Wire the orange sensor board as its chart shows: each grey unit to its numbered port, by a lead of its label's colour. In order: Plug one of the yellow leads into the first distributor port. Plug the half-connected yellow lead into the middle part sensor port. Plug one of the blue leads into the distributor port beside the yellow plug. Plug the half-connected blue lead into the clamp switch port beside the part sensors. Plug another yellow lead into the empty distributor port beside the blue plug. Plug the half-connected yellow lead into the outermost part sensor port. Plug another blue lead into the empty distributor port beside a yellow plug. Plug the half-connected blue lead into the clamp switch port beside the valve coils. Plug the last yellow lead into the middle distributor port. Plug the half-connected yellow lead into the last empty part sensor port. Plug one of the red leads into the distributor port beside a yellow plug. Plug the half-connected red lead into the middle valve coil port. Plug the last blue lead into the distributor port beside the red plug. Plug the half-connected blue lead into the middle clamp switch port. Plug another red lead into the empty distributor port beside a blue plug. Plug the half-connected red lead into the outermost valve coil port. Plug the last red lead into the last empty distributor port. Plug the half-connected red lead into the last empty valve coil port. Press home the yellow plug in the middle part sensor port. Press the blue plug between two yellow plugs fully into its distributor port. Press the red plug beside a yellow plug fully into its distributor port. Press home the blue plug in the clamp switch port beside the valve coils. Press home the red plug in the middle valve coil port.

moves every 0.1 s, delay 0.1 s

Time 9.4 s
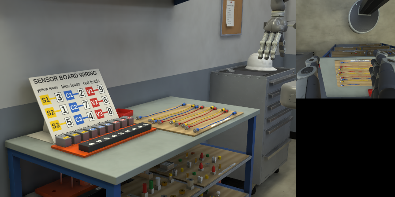C511 R655535712500600500433500425152t500408676i530590678m500590678r470590678e674432622

hold
Ri500503499r500503499
Ri500513494r500513494
Ri500520490r500520490
Ri500527483r500527483
Ri500521485r500521485
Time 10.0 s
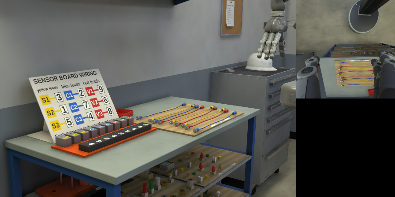C511 R655535712500600500433500425152t500408676i530606671m500590678r470606671e674432622

Ri500513490r500513490
Ri500507494r500507494
hold
hold
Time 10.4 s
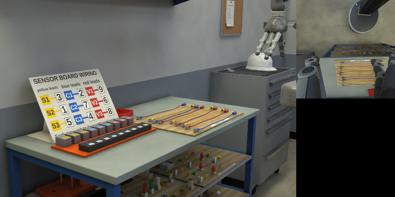C511 R655535712500600500433500425152t500407676i530624657m500590678r470624657e674432622

B500500503
B500500511
B500500522
B500500533
R499500500 B500500543
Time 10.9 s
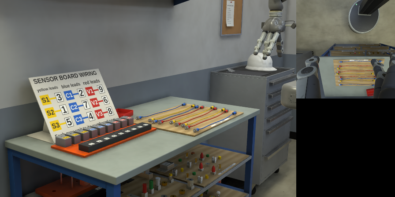C511 R651535712500600500436500423152t500407676i530625657m500590678r470625657e673432622

R499500500 B500500552
R499500499 B500500560
B500500566
B500500572
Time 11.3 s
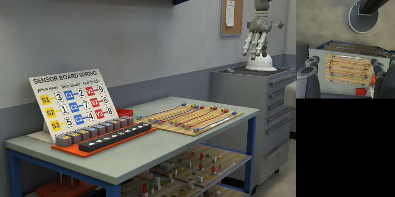C511 R632535706500600500448500414152t500407676i530625657m500590678r470625657e668432621

B500500575
R499500500 B500500578
B500500578
B500500577
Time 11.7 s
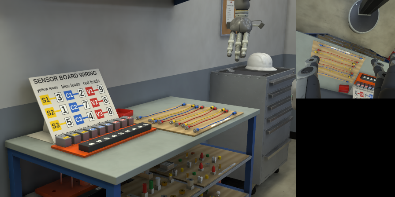C511 R605535693500600500469500405152t500407676i530625657m500590678r470625657e659432618

B500500574
B500500571
B500500565
B500500558
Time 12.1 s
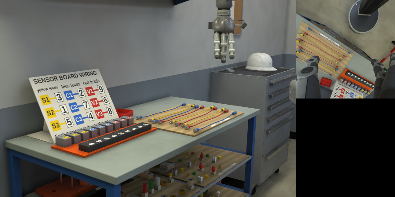C511 R582535675500600500491500400152t500407676i530625657m500590678r470625657e652432614

B500500550
R501499501 B500500541
B500500531
R501500501 B500500520
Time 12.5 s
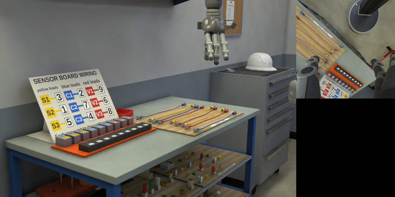C511 R569535659500600500507500400152t500407676i530625657m500590678r470625657e648432610

B500500509
R501500501 B506500501
B517500499
B531500499
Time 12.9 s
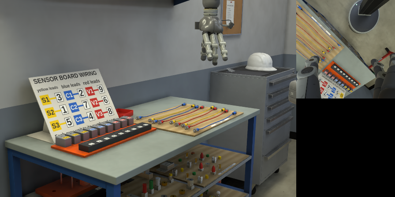C511 R567535656500600500511500401152t500407676i530625657m500590678r470625657e646432609

B544500499
B553500499
B558500500
B559500500
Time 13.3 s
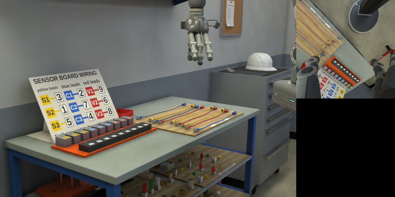C511 R549535654500600500511500401152t500407676i530625657m500590678r470625657e629431607

B558500500
R500500500 B553500500
B544500500
B531500500
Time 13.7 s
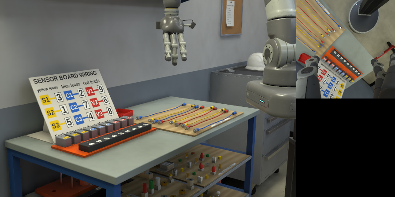C511 R523535651500600500511500401152t500407676i530625657m500590678r470625657e604432605

B518500500
B507500497
B504500487
B507500473
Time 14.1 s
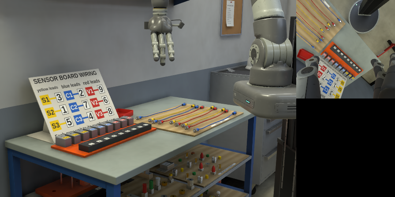C511 R514535650500600500510500401152t500407676i530625657m500590678r470625657e594432604

R500500501 B512500459
B515499447
R500500501 B518499438
B520499432
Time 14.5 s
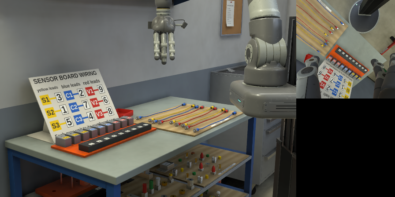C511 R519535662500600500499500400152t500407676i530625657m500590678r470625657e593431606

B522499429
B522498428
B520499432
B518499440
